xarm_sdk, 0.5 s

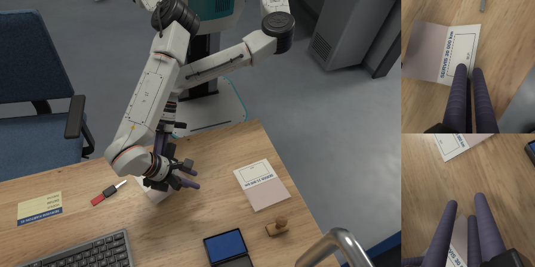R 758 -268 59, 8 64 -77, 90 28 33, 34. L 618 -345 20, 59 -38 -71, -71 -66 -24, 13. Camera 1147 -361 832, -57 18 -80, 30 96 0
right.set_servo_cartesian([758.4, -268.0, 58.7, 157.0, -33.4, 120.6])
right.set_gripper_position(249)
left.set_servo_cartesian([618.1, -345.2, 19.7, -161.3, -41.1, -59.7])
left.set_gripper_position(96)

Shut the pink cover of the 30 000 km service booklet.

right.set_servo_cartesian([723.3, -315.9, 91.2, 157.1, -33.5, 120.6])
right.set_gripper_position(252)
left.set_servo_cartesian([618.1, -345.8, 16.4, -161.6, -40.9, -59.5])
left.set_gripper_position(99)
